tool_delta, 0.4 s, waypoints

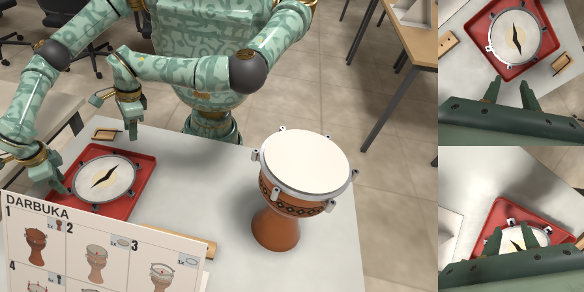R -422 669 463, 13 99 6, -47 1 88, 40. L -227 556 576, -11 99 -6, -48 0 88, 40. Base. Camera 732, 4 72 69, 100 -5 0

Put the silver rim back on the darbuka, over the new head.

R500499500500500500500 L485499615500501500500 B500500500
